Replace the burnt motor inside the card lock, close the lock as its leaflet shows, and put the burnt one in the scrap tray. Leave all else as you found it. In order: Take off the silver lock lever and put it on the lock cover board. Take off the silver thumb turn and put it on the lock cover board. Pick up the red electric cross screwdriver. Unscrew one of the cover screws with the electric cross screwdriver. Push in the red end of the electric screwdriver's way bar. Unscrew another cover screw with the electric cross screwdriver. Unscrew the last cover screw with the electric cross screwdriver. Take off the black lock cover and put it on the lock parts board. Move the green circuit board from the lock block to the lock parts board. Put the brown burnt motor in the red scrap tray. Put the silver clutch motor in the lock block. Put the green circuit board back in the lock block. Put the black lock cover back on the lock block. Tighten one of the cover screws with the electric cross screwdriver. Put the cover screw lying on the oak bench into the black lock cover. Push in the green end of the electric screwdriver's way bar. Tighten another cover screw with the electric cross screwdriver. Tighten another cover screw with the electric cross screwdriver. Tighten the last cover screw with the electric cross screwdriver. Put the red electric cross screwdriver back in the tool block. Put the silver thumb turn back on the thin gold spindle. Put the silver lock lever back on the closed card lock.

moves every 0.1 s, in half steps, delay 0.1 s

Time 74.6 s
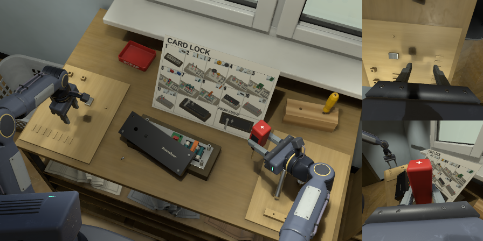C560 R559782402436531571574500567042e557744296 L407826446503600502465503406063e385730381

L593454462508516477539
L601466462510520473500
L604476459511522472500
L609482458512522470500
L604484459512522470500
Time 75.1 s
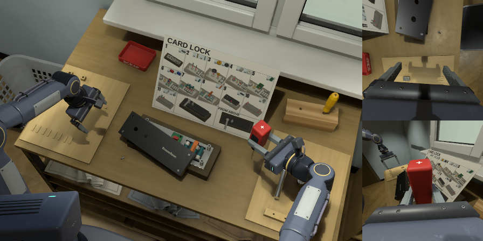C560 R559782402436531571574500567042e557744296 L432816437524597508452519414109e383725371

L601484459512522470500
L593484462511518472500
L577484467510516476500
L554488477507512484500
L531494486504506490500
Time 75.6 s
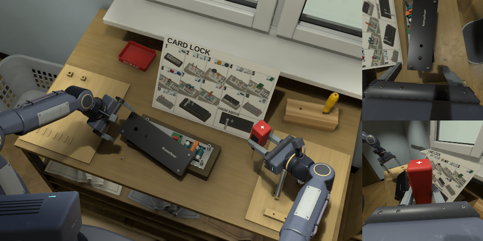C560 R559782402436531571574500567042e557744296 L456812428547588512445539426109e382724370

L513496493
L503498497500500497500
hold
hold
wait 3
L494500500
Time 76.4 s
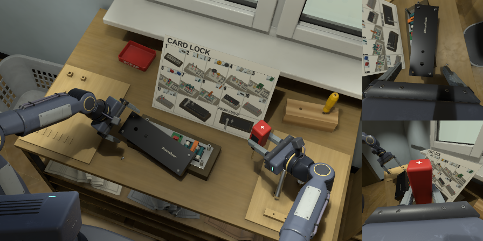C560 R559782402436531571574500567042e557744296 L459812427550586512446542427109e382724370

hold
hold
hold
L523512488509496508500
L548524477514490517500
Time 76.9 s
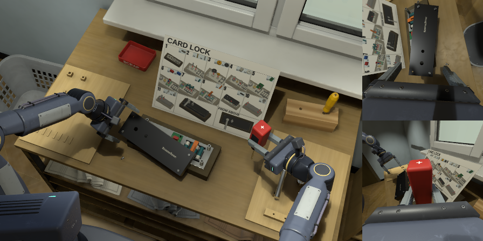C560 R559782402436531571574500567042e557744296 L459812427549586512446542427109e382724370

L568532465519488524500
L570536465521486527500e616484479
L573542468523484528500
L572548475521484524500
L551554494513490515500
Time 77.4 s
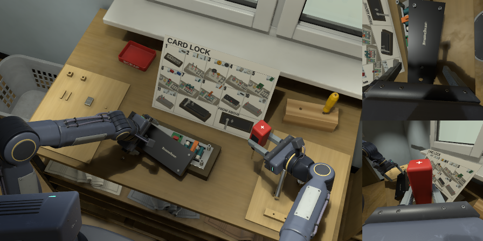C560 R559782402436531571574500567042e557744296 L476822420527591532445542428109e405721367

L527556510506496506500
L510546518
L506534511
L503516506
hold
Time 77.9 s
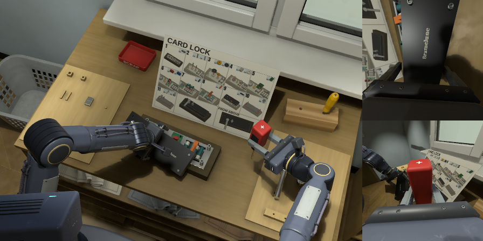C560 R559782402436531571574500567042e557744296 L483834422522591536445542428109e423726368

hold
L499498499500500500460
L499500499500500500460
L499500499500500500460
hold
hold
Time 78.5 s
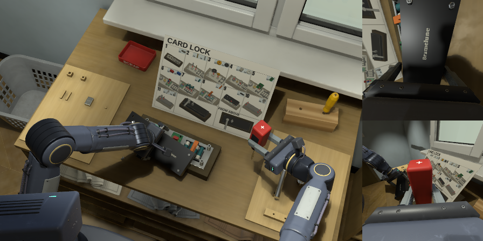C560 R559782402436531571574500567042e557744296 L483834422522591536445542428101e424726368

L497498500500500500460
L497498500500500500490
L497498500500500500490
L499498499500500500490
hold
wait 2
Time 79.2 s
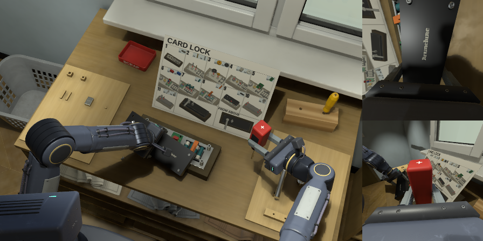C560 R559782402436531571574500567042e557744296 L483834422522591536445542428092e424726368

L497490500
L497482500
L499466501
L497456500499498501500
L496448499489498506500
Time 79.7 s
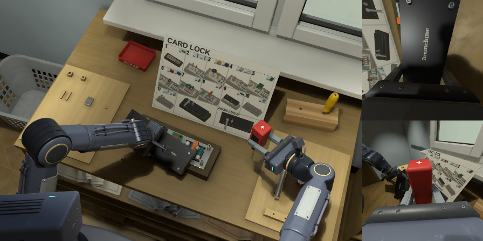C560 R559782402436531571574500567042e557744296 L483830422521591536445541428092e422725368

L493452496476498513500
L491456494469496517500
L493466493468496519500
L493470493469496517500
L490472493470498516500
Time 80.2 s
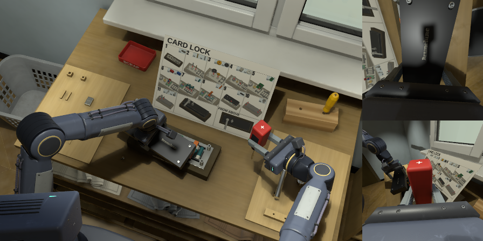C560 R559782402436531571574500567042e557744296 L482820421508598515443517419092e418726373

L491478494477498512500
L494484494485498507500
hold
L497494497499500501500
hold
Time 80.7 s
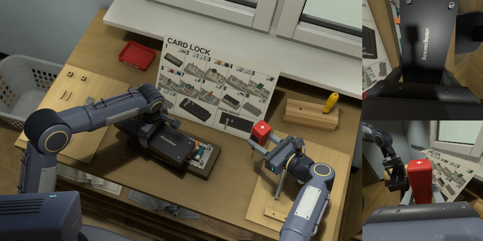C560 R559782402436531571574500567042e557744296 L481816420501600500444501417092e420730377

hold
L466498512500498500500
L432498526500494500500
L406496536500492500500
L401494535500492500500
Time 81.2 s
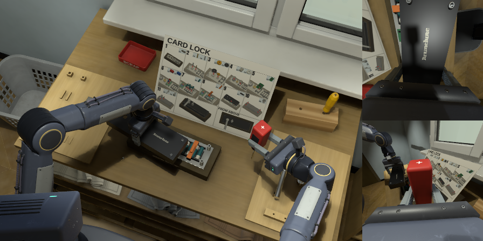C560 R559782402436531571574500567042e557744296 L472816424500600500446500416092e416729377

L397496536500492500500
L396496538500490500500
L396496538500490500500
L396496538500492500500
L397498536500492500500
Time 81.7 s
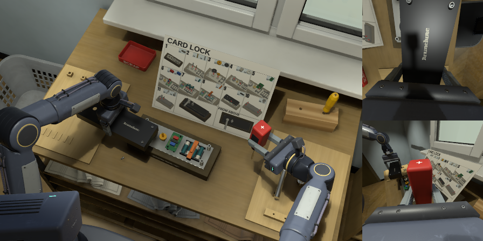C560 R559782402436531571574500567042e557744296 L446816433500600500453500412092e402726377

L397500536499492501500
L397506536500490500500
L400514536500490500500e476506507
L401528535501492501500
L407540535501492501500
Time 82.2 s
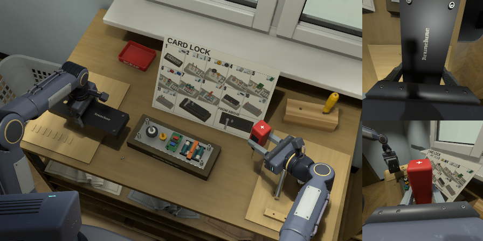C560 R559782402436531571574500567042e557744296 L420819443500600500460500409092e392726377

L411552531500492500500
L414558530500492500500
L431568525
L445578519501496501500
L472572509
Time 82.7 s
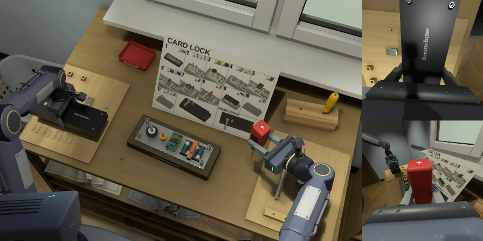C560 R559782402436531571574500567042e557744296 L400835450500600500464500407092e387732385

L489560503
L501538499
L500524497
L500510497
hold
